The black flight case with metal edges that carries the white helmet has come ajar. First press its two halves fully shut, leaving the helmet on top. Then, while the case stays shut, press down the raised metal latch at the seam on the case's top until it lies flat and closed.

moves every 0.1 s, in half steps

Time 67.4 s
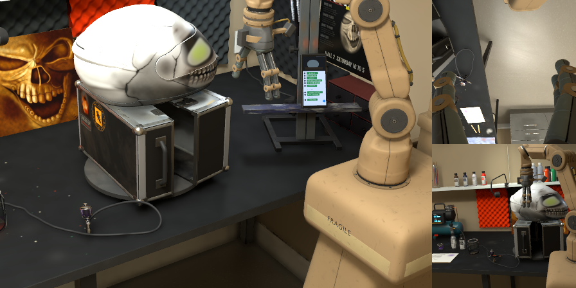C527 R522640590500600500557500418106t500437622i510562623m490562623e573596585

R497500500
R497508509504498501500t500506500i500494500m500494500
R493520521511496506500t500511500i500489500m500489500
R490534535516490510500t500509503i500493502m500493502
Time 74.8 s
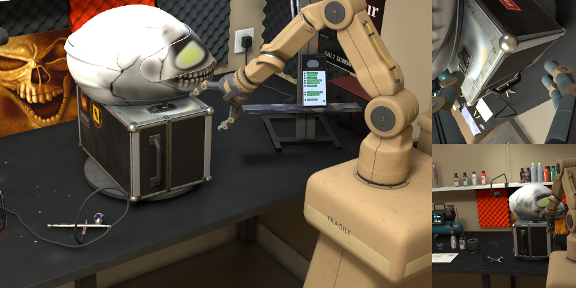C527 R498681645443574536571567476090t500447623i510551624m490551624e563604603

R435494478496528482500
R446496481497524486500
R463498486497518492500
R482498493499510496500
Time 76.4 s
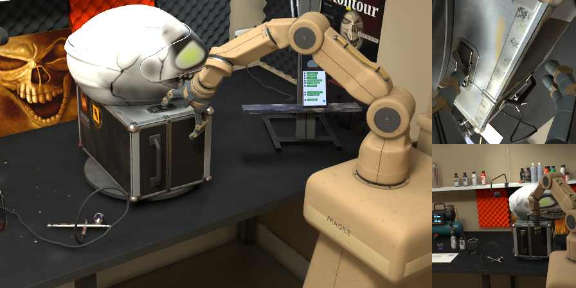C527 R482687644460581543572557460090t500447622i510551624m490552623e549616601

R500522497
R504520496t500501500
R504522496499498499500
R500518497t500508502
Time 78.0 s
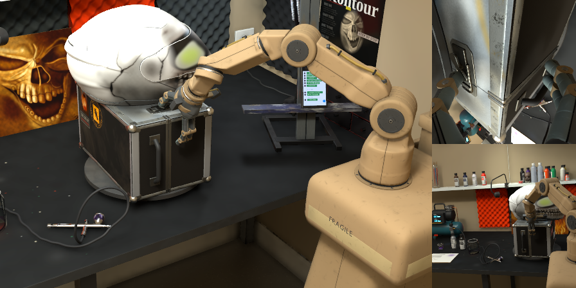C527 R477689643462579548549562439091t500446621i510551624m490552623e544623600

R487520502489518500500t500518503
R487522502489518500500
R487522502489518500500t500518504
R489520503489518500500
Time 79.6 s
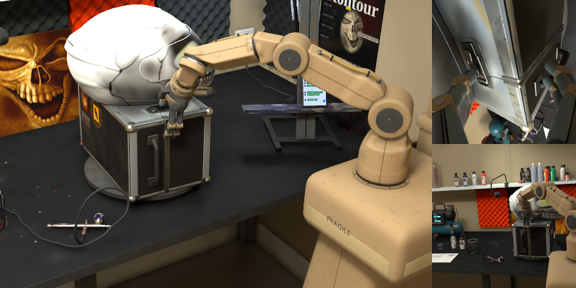C527 R474684640469581550526558423076t500461625i510551624m490552623e541627598

R527482473497496492500t500488498
R525486474497496492500t500487498
R520490480497496494500
R511496489t500495499
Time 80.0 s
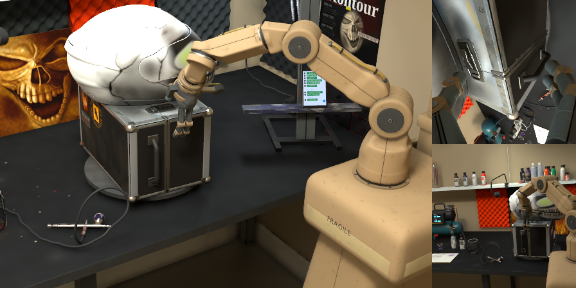C527 R479680635471583548531555423088t500449623i510551624m490552623e545619596

hold
hold
hold
R511488480500496497500t500494500i500505500m500505500
R527474459500492494500t500492501i500511500m500510500
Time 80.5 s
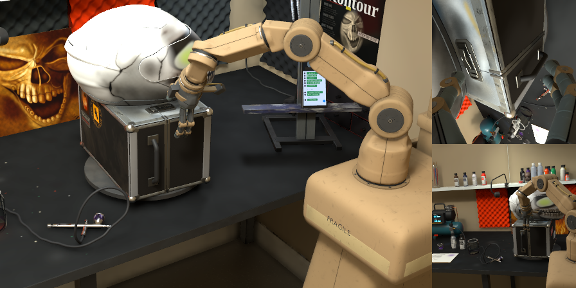C527 R480680634471583547532555423092t500447622i510552624m490553623e546617595

R543464447499490493500t500490500m500510500
R555458442497488492500
R555460442499488493500
R548466449499488496500
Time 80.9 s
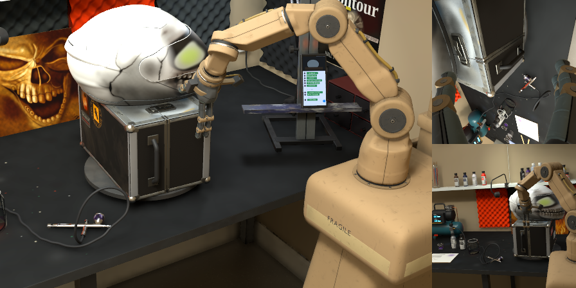C527 R491671621471585544541553426106t500437622i510563623m490563623e557605589

R535474464499492496500
R522484477499496496500
R511494489499498499500
hold
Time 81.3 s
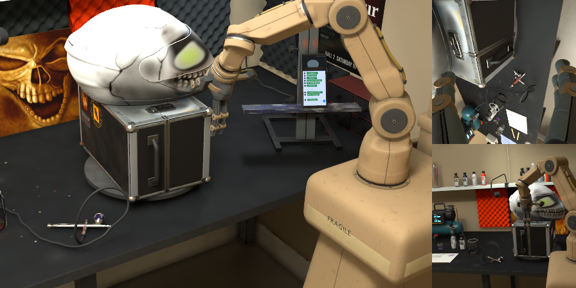C527 R497667615470585542545552428106t500437622i510563623m490563623e564600586

hold
hold
hold
hold
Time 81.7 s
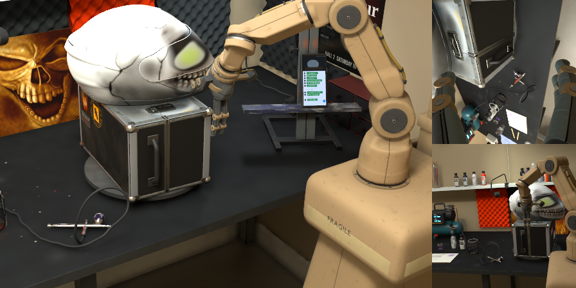C527 R497667615470586542545552427106t500437622i510563623m490563623e564600586

hold
hold
hold
hold
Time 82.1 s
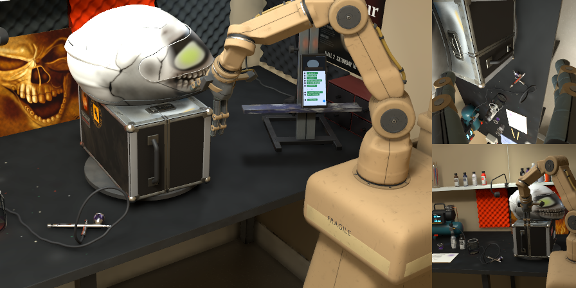C527 R497667615470586542545552427106t500437622i510563623m490563623e564600586

done
